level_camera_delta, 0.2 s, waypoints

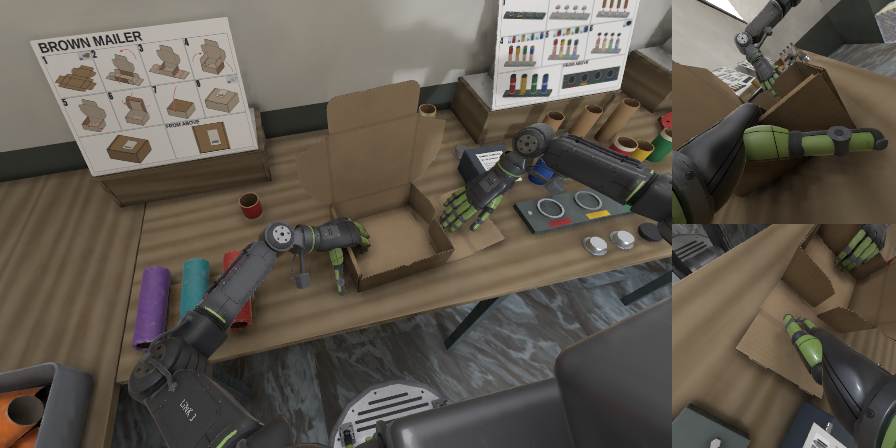R 367 662 502, 30 95 11, -90 32 -29, 30, tips 55 104 74, 27 144 96, 4 154 102, -18 144 98, -40 123 85. L 37 675 403, 42 89 16, -85 45 -26, 47, tips 111 10 65, 21 -53 117, 4 -50 118, -12 -56 118, -22 -51 104. Base. Camera 686, -2 81 59, 100 3 0

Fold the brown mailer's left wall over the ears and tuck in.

R503511499500500491485t500500501i500499501m500490510r500500500l500500500 L500515497498500497518t496505505i500483506m500485507r500485504l498485504 B500500500
